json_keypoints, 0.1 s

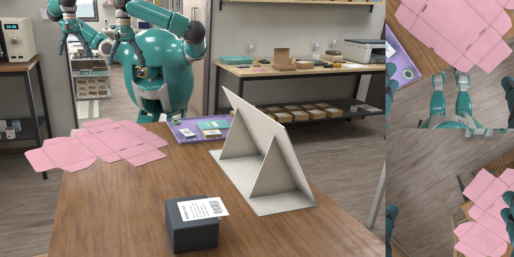R 321 -299 319, 0 0 -100, 0 100 0, 126, tips 0 -74 146, 12 73 147, -12 73 147. L 446 15 310, 0 0 -100, -4 -100 0, 126, tips 0 74 146, 12 -73 147, -12 -73 147. Base. Camera 1648 544 545, -91 -18 -38, -20 98 2
{"right": {"points": [320.6, -298.9, 439.1, 321.3, -371.9, 319.0, 321.0, -225.8, 319.1], "thumb": [0.0, -74.1, 145.7], "index": [11.5, 72.8, 146.8], "middle": [-11.5, 72.8, 146.8]}, "left": {"points": [446.0, 14.7, 430.0, 443.4, -58.2, 309.9, 448.7, 87.8, 310.0], "thumb": [0.0, 74.3, 145.6], "index": [11.5, -73.1, 146.7], "middle": [-11.5, -73.1, 146.7]}, "base": [0.0, 0.0, 0.000]}

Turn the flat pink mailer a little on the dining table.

{"right": {"points": [321.0, -298.8, 439.0, 321.7, -362.6, 319.0, 321.4, -234.8, 319.0], "thumb": [0.0, -62.9, 145.6], "index": [11.5, 61.6, 146.7], "middle": [-11.5, 61.6, 146.7]}, "left": {"points": [471.8, 13.0, 391.0, 461.7, -48.8, 270.4, 482.9, 76.8, 271.6], "thumb": [0.0, 63.1, 145.4], "index": [11.5, -61.1, 146.7], "middle": [-11.5, -61.1, 146.7]}, "base": [-0.2, 0.0, 0.000]}
